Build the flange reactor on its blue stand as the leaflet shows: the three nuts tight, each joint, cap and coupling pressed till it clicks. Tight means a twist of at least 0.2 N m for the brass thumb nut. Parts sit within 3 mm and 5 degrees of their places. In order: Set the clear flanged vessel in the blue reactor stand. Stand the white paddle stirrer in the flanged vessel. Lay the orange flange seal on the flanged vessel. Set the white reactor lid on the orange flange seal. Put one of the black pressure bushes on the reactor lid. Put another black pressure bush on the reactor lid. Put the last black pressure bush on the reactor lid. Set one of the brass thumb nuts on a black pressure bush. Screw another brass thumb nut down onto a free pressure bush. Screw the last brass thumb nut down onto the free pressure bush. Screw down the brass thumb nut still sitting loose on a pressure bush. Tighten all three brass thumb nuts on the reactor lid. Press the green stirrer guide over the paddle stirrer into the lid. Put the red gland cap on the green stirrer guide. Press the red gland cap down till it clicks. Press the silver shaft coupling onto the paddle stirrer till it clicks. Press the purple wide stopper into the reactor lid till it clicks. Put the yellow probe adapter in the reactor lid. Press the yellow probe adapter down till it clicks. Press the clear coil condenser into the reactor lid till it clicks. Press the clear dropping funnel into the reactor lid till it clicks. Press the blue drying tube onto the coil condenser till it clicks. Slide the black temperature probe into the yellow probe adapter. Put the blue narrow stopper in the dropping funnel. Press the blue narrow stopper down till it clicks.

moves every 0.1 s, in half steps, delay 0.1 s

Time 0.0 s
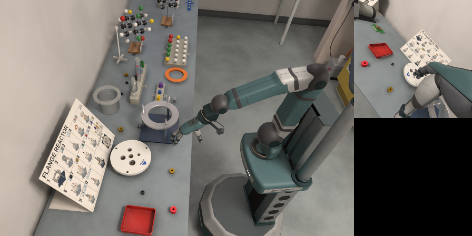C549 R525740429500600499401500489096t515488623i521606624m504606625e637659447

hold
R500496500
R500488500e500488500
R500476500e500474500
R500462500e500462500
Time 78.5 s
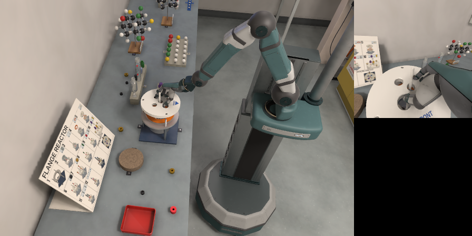C549 R495746492458583465435499576024t516525623i514584624m507545562e583629480

R503512500
R503508500
R503504500
hold
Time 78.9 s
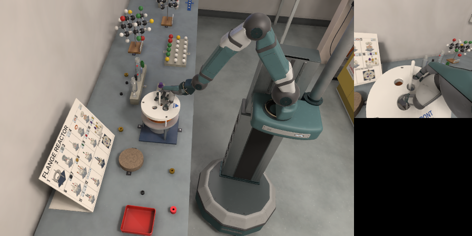C549 R496749492457583465435498576024t517525624i515584624m507545562e581631480

hold
R499502498
R496502498
R496502495499500498500
R498500494
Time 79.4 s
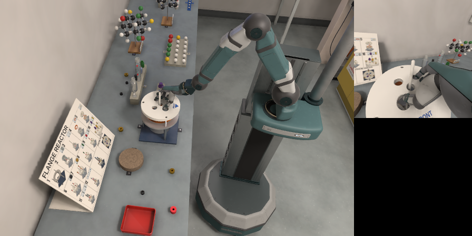C549 R495749492457583465435498576025t517524624i515583623m507545562e581631480

R502500493
R505500494
R508498497
R510496500
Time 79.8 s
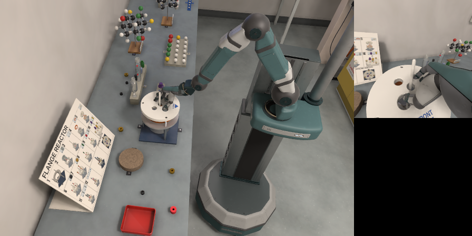C549 R495749491457583465434498575024t516526623i515585623m507545562e581631480

R508496504t507545476
R508494507499502498500
R506494508
R503492508
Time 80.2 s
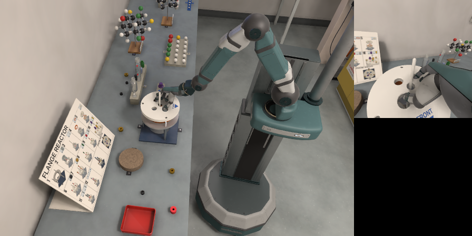C549 R496750491458584465434499576024t517527623i516586623m507545562e581631480

R500492507
R499492506
R498490504
R500490503
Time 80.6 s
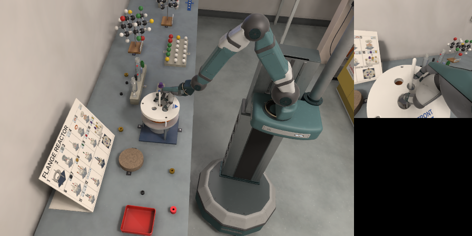C549 R495750491458584465435499576024t516527623i515585623m507545562e581631480

R502492503501500502500
R505492504
R506494505
hold
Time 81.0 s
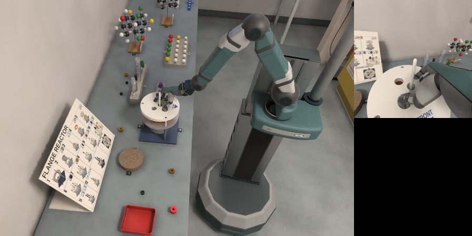C549 R495750491458584465434499575024t517527623i514586623m507545562e581631480

hold
hold
R505506504
R505518504
R502530503
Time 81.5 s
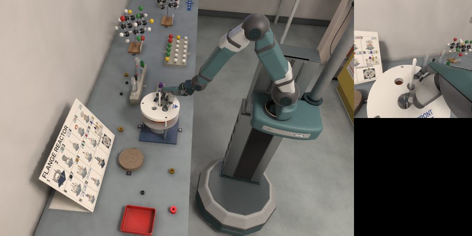C549 R495751491458584465434499575023t516527623i515586623m507545562e579632480

R504534505
R505528504
R505518504
R505508504
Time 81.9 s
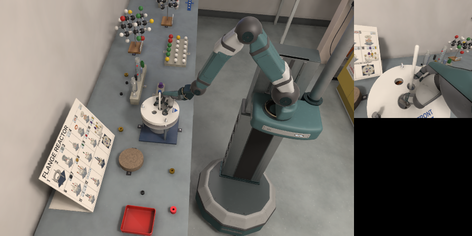C549 R495758491458584465434499575023t517527623i515586623m507545562e574637482

hold
hold
R502500503t505535484i506449485
R502498503t501513497i501482499
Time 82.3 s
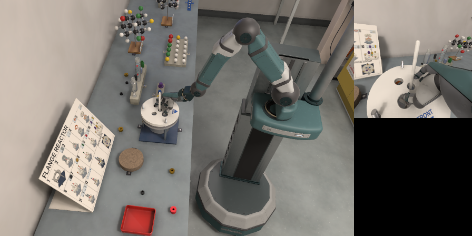C549 R495759491458584465434498575024t517527623i515586623m507545562e574637482

Rt500499500i500501500
R504496502t500498499i500504499
R504486502t500497499i500506499
R502476503t499483500i500507501m500499505
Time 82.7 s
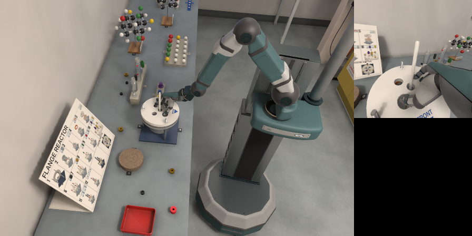C549 R496758491458584465434498575029t517523623i515589623m507545562e575636482

R501470502i500504502m500499506
R500468500t499490501i500498502m500501507
R500468500i500492501m500500506
R500470500t499501500i500490500m500500505
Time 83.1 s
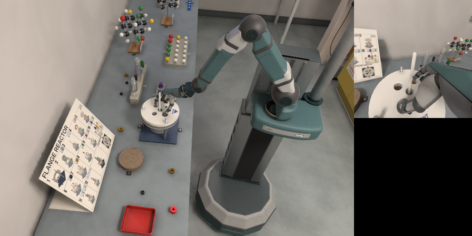C549 R496752492458584465435498576045t516509624i515592625m507545569e578633481

R500482500m500499504
Rt500501500i500497500
hold
hold
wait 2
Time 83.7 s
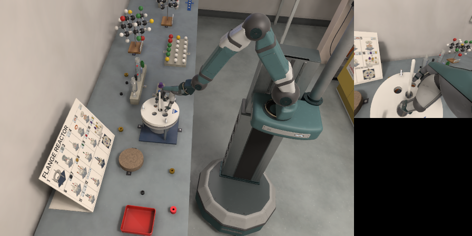C549 R496749492458584465435498576039t515510624i515584625m507544574e581631480

Rt500498501i501503501m499500505
Rt500491501i502510501m499505523
Rt500484500i505517500m498528544
Rt500481498i505517498m498552543
Ri504512498m496551527
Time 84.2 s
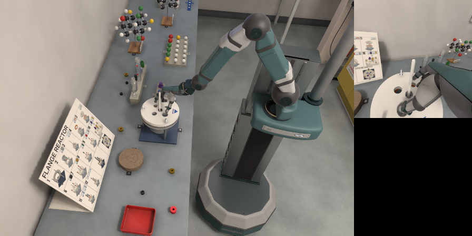C549 R496749492458584465435499576064t515498625i518597626m504556609e581631480

Rm501538508
Rm501518500
hold
hold
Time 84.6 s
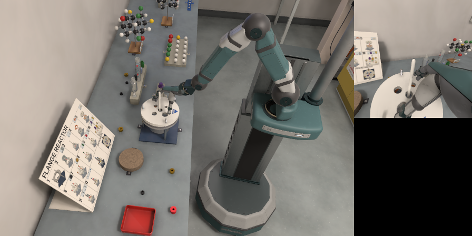C549 R496749492458584465435499576096t515488623i521606624m504604625e581631480

R497478490502496499500t500510501i500495501m500493500
R495454476503492498500t500516501i500488501m500487500
R492436462505486496500t500515501i500486501m500487501
R489438448508480494500t500512500i500488500m500487500
